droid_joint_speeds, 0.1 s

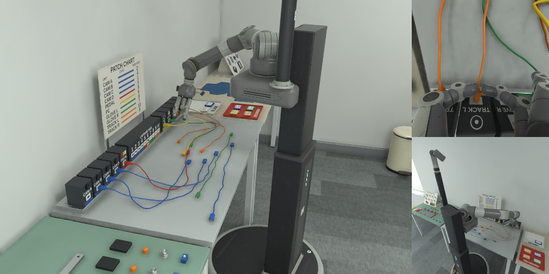R joints 60 90 58 71 -87 62 -122, 657 -274 50, 11 13 -99, -32 94 9, 7, tips 0 -17 158, 30 111 167, 0 13 159, -30 113 167. Torso joints 946. Base. Camera -504 1522 820, 45 -80 -40, -87 -49 1

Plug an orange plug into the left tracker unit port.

[0.03, -0.05, 0.00, 0.07, 0.01, 0.00, 0.03, 0.88, 0.000, -0.017, 0.003, 0.000, 0.026, -0.019, 0.000, 0.000, 0.000, 0.000, 0.022, -0.023, 0.000, 0.000, 0.000, 0.00]
